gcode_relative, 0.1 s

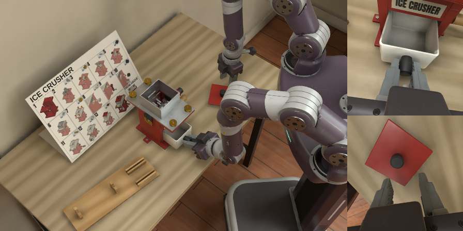R 263 -320 83, 0 0 -100, 48 -88 -1, 44. L 436 -73 44, 58 -57 -58, -70 -72 1, 21. Base. Camera 546 708 1364, -4 -56 -83, -100 7 0

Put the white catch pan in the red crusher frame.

T2 G91 G1 X13.3 Y-12.5 Z-0.9 A0.0 B0.0 C0.0 S10.9
